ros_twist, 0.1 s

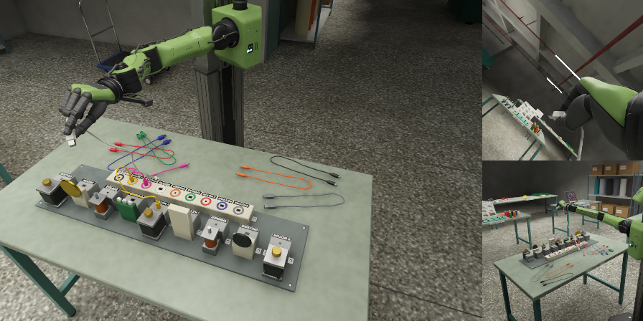R 426 -877 431, 31 -82 -48, 37 -36 85, 3, tips 14 34 125, 16 58 126, 6 46 62, -10 43 56. Base. Camera 1052 -982 796, -54 53 -66, 70 71 -1

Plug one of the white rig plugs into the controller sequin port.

twist: {linear: {x: 0.000, y: 0.005, z: 0.000}, angular: {x: 0.00, y: 0.00, z: -0.05}}
gripper: {position: 0.000}
thumb: {thumb_x: 0.000, thumb_y: 0.000, thumb_z: 0.000}
index: {index_x: 0.000, index_y: 0.000, index_z: 0.000}
middle: {middle_x: 0.000, middle_y: 0.000, middle_z: 0.000}
ring: {ring_x: 0.000, ring_y: 0.000, ring_z: 0.000}
cmd_vel: {linear: {x: 0.000, y: 0.000}, angular: {z: 0.00}}
